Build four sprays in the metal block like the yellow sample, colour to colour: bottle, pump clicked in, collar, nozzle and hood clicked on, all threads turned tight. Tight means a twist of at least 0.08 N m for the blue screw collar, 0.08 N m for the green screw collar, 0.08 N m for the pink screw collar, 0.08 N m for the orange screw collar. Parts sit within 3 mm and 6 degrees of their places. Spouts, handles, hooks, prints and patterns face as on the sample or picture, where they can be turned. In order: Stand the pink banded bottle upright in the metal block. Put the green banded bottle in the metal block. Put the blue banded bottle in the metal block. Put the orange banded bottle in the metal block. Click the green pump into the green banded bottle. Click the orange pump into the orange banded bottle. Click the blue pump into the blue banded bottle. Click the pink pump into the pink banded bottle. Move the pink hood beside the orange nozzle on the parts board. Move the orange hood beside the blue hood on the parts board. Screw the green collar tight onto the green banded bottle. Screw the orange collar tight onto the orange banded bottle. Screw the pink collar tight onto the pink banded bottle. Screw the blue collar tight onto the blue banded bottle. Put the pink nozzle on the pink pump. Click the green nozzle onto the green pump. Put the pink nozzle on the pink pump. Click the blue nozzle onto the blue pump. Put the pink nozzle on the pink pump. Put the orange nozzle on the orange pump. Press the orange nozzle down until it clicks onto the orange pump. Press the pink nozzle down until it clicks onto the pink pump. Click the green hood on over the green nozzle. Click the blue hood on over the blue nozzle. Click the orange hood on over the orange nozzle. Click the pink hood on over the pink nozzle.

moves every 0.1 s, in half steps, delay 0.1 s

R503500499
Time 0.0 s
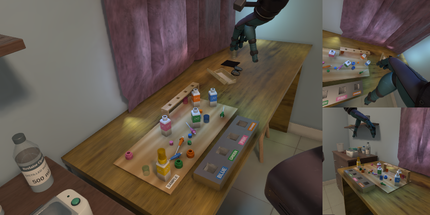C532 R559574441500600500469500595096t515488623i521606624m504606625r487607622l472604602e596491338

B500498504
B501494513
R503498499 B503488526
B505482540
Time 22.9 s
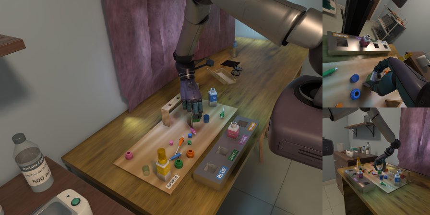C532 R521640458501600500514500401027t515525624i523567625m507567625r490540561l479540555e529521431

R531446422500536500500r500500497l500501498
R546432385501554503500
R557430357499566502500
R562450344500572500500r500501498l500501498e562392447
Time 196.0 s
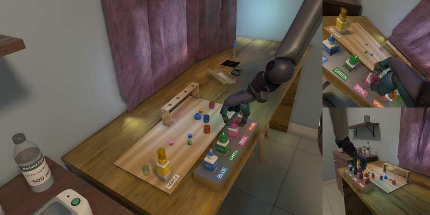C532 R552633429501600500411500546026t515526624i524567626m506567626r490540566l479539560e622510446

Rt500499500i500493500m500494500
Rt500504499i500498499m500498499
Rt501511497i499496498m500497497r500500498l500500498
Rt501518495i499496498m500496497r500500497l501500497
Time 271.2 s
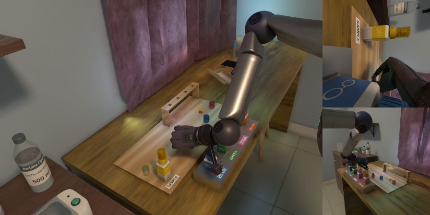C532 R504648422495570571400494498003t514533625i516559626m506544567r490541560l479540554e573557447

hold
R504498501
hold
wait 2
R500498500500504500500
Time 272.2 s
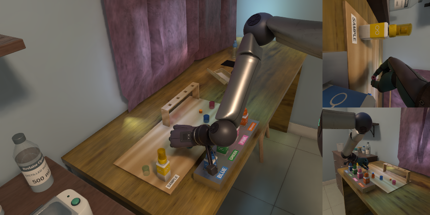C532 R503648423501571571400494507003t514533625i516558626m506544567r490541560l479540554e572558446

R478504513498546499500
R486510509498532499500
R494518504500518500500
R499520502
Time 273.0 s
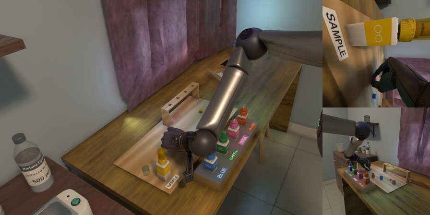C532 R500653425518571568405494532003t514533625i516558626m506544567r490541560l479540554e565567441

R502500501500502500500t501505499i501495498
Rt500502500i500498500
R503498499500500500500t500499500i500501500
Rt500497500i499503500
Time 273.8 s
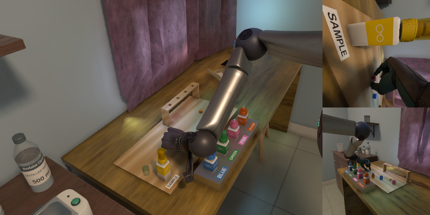C532 R500653425519571568405494532014t514526624i515566626m506544569r490541561l479540555e564568441

Rr500499503
Ri500499500m500500502l500500502
R502496501495500502500t501501500m500501502
R501494503488500504500t501502500r500501502
R504490506470500512500l500499501e554494537
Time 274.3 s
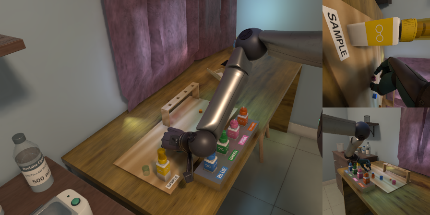C532 R500653425519571568405494532015t515526624i515567626m507543573r490540565l478540559e565567441

R504488510450500517500t500501500e592494556
R507488514431500522500e630494569
R509490516419500526500l501500500e647502563
R509494516414500528500e657506554
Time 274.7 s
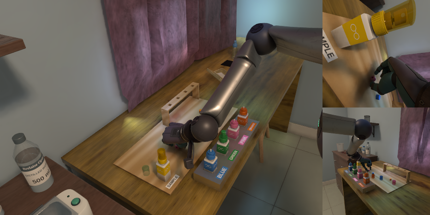C532 R500652426512587548406495534013t515527624i515567625m507544574r490540566l478539560e578566449

R509496516411498529500e652510539
R509498516411498529500e632508524
R507498516414498526500e601490516
R504496512431498522500e556474509
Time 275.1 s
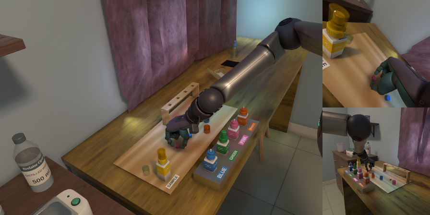C532 R501652427497600499406498535013t515527624i515567625m507544574r490540566l479539559e603567456

R503496510448498518500e517454507
R504502501461496512500e469422503
R504506501466498510500
R499504508472502510500
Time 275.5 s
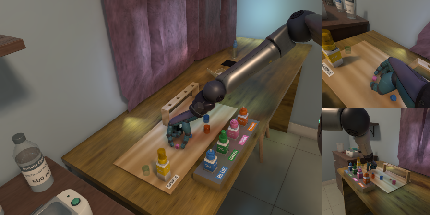C532 R501652427487592464406500534013t515527624i515567625m507544574r490540566l479539559e608560458

R498498516472504510500
R499496514470500510500
R503496508471498508500
R504496501481498505500
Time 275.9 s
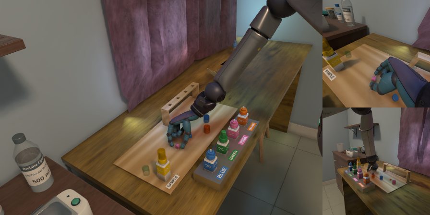C532 R500652428481584449406500534014t515527624i515567625m507544574r490540566l479539559e587538452

R504498500
hold
hold
hold
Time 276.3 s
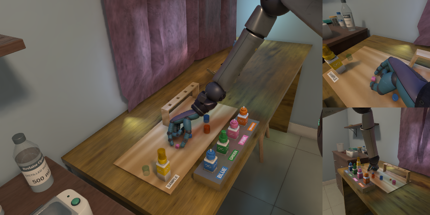C532 R501652428479579442406500534014t515527624i515567625m507544574r490540566l479539559e584538451

hold
hold
R501498496
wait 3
R503500499e491502496
R503502499
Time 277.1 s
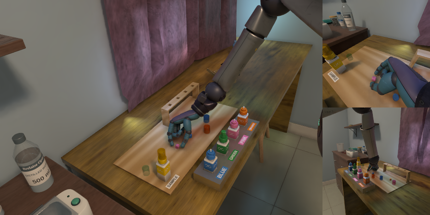C532 R501652428480579442406500534014t515527624i515567625m507544574r490540566l479539559e584538451

R503504499500502500500
R503504499500504500500
R503504499
Rt500505500i500495500
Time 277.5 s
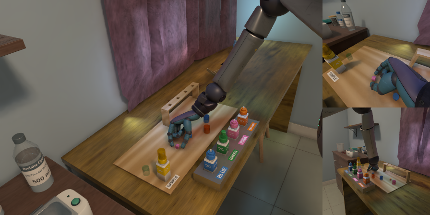C532 R501652428479579442406500535014t515527624i515567625m507544574r490540566l479539559e584538451

R503502499500502500500
Rt499505500i500495500
R501502498500502500500t499507500i500494500
Ri500494500
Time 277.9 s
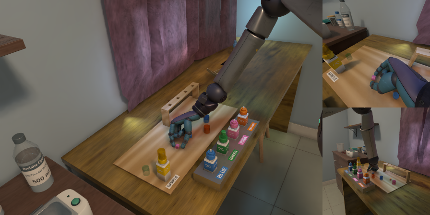C532 R501653428478579442407501536010t516528625i515563626m507544574r490540566l479539559e585538451

Rt499508499i501494500
Rt499510499i501494500
Rt499508499i501496500
Rt499509498i501494498m500500499r500500499
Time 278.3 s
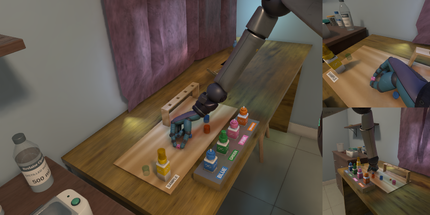C532 R501653428478579442407501536005t516531626i516558626m507544574r490540566l479539559e585538451

Rt499512496i501491496m500500497r500500497l500500497
hold
R501500498t499514496i501490497m500500497r500500497
R501496498502500501500m500500497r500500497l501500498
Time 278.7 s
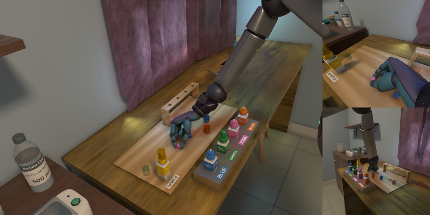C532 R501653428478579442407501536004t516531626i516556625m507544572r490540564l479539557e585538451

R498492499507500498500m500500497r500500497l501501498
R499490497517502496500
R500488496522502494500t501510498i501491498m500500497r500501497l500500498
R503488488523498490500t502508498i501492498r500501498l500501499e500478496
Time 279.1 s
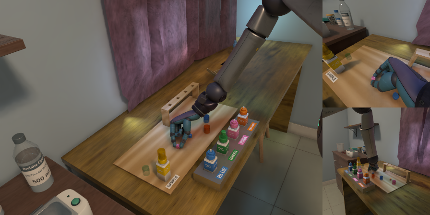C532 R501652428479581445407500537003t514533625i516557626m507544569r490540561l479540555e586538451

R502488490526498489500m500500499e435434457
R498492488533498487500r499501501e373400413
R497494492540500486500m500500501l500500501e347396377
R496494494545502485500
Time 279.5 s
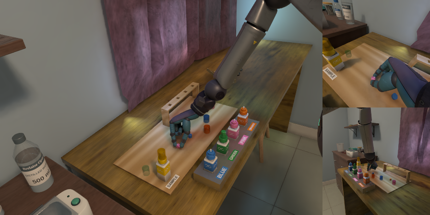C532 R501651427485589458407501536003t515533625i516557627m507544567r490541559l479541554e579530447

R497494497545502484500
R497494497545502485500t501510498i501491497
R497496497542500486500i502490497e402470351
R498496495540500486500t501511497i502489496m500500499r500500499l500500499
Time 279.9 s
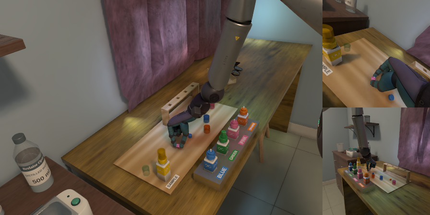C532 R501651426494598482407501536003t515533625i516557627m507544568r490542560l478541555e555516422

R500500494536500484500t502512496r500500498e422498344
R501502492536502486500m500500498l500500498e418520306
R501502492536502486500t502512497m500500498r500501498e421550271
R497500490540500486500t501511497e437580241
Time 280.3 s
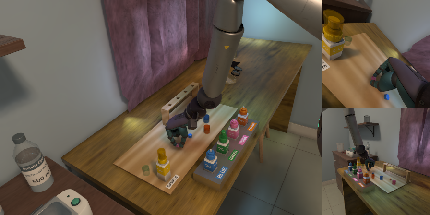C532 R501651426502600504407501537003t516533625i516557626m507544567r490542559l478541554e541515396

R495496491542500486500e464608238
R495496491543500485500e493628256
R494498493543500485500e517630294
R497502492553500480500e544652307
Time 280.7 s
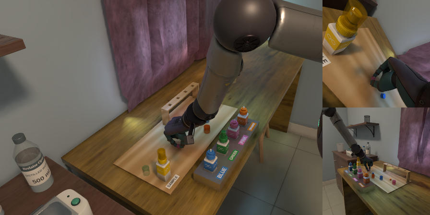C532 R501651426511596526407501537003t516533625i516557626m507544565r490542558l478541553e532530354

R497506490570500474500
R497506486578498473500
R496504488569498478500
R498504493549500485500e549590446
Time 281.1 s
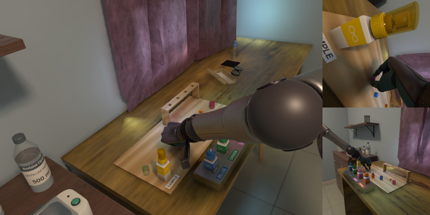C532 R500651425523578558407501536003t516533625i516557626m507544565r490542558l478541553e542556323

R501502498527500491500t501510498i501490497
Rt501509498i501492498m500500501r500500501
Rr500499501l501500501
Rm500500502r500499502
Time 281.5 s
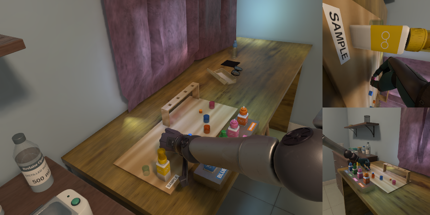C532 R500651425528562573407499536003t516533626i516557626m507544565r490542558l478541553e548567316

Rl501499502
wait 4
R503498503
hold
hold
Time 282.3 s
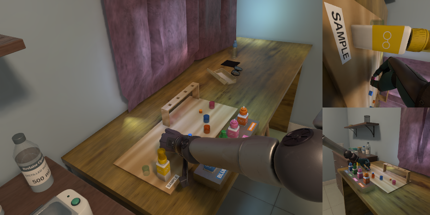C532 R500651425528562573407500536003t516533626i516558627m507544567r490541560l479540555e548567315

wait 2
R503502499
R503504499
R502508501
R502510501
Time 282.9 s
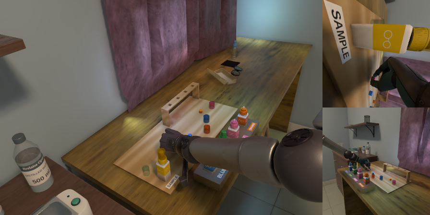C532 R500651425528562573407500536003t516533626i516558627m507544567r490541560l479540555e548567316

hold
Re496498505
hold
R502500501500502500500t500506498i501493498m500500501
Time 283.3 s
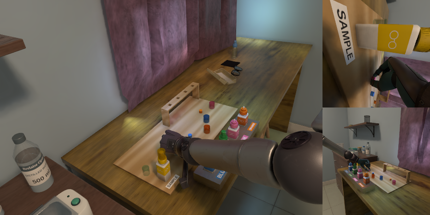C532 R500653425528562573407500536003t516533626i516558627m507544567r490541560l479540555e548569316

Rt500502499i500498499m500500501
R502498501500500500500t500499500i500501500m500500499
Rt500497500i499503500m500500499
Rt500495500i499505500
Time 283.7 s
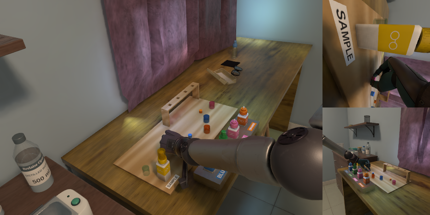C532 R500653425529562573407500537005t516532625i516558627m507544568r490541560l479540555e547567317

Rt500490499i499512499m500499503r500500502l500500502
Rt499495499i499508499m500499505r500500503l500499504
Rt499499499i500505499
Ri500500499m500499503r500500502
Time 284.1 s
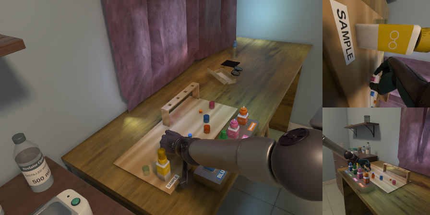C532 R500653425528562573407500536016t516524625i515567626m507543570r490541562l478539556e547568316

R502496501i500499500m499500502r500500502l501500502e497492501
R503490499t500501500m499500502e498486499
R504476501499500502500e492470503
R504462501497502503500r500499501e490452504
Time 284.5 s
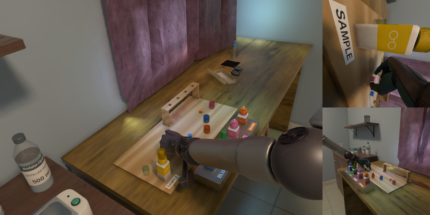C532 R500652425528562573407500536014t515526624i515568626m506543573r490541564l479539559e547567317

R503456503487510506500e477422519
R502460505471522512500r500499501
R503468510458532520500
R506476513448540529500
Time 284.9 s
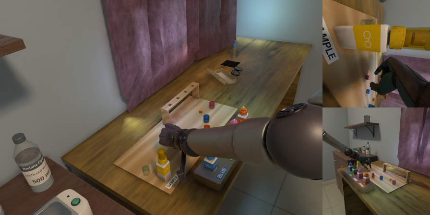C532 R500646425530567568409499541014t515526624i515568626m506543573r490540566l479539560e544556319

R506480513443546535500
R507482514443548542500
R507482514445548547500
R508484512450546549500
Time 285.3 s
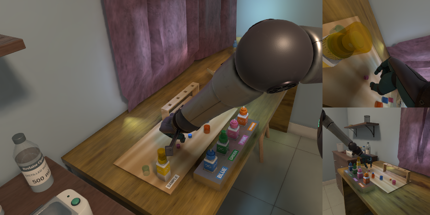C532 R501644426527590535422499563014t515526624i515568626m506543573r490540566l479539560e536532339

R512488509458542546500e497460557
R510490506467534539500e498482532
R507494503479524526500e497498512
R506496502488512515500e497506501
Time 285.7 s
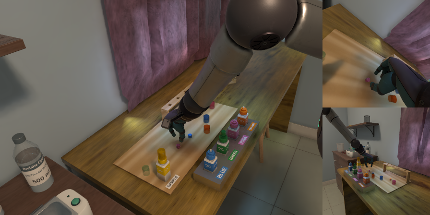C532 R501642427506600505441499581014t515526624i515568626m506543573r490540566l479539560e536523350

hold
R504500501
hold
hold
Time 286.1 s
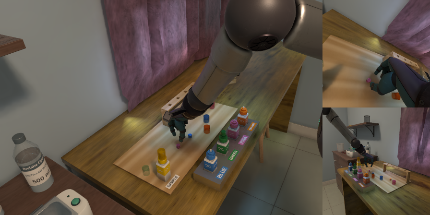C532 R501642427500600500445500584014t515526624i515568626m506543573r490540566l479539560e535524350

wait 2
Rt500496501i500505501m500501505
Rt500485502i501517502m499503521
Rt500471501i504529501m499524543
Rt500467498i508531498m500555546
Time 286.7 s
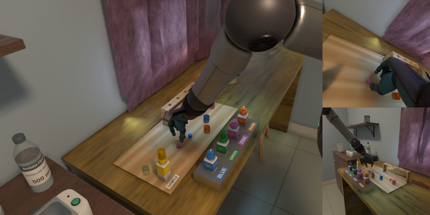C532 R501642427500600500445500584021t515522625i515574627m506543580r490540566l479539560e535524350

Rt500475496i507522496m501554530
Ri505510497m501542509
Rm501519500
Ri501503499
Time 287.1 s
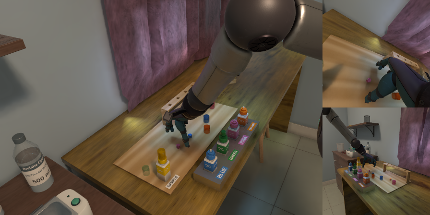C532 R501642427500600500445500584096t515490623i523603625m506598626r490540566l479539560e535524350

Rt500499500
hold
hold
hold
